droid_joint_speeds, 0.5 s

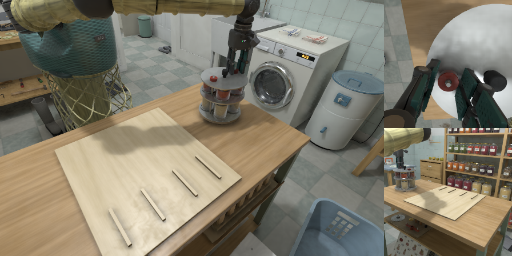R joints 105 5 76 64 109 85 -85, 868 154 202, 0 0 -100, -62 -79 0, 36. Torso joints 631. Base. Camera 1171 -624 565, -41 64 -65, 82 57 3

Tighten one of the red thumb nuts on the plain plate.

[0.00, 0.00, 0.00, -0.01, 0.00, 0.00, 0.00, 0.82, 0.000, 0.000, 0.000, 0.000]
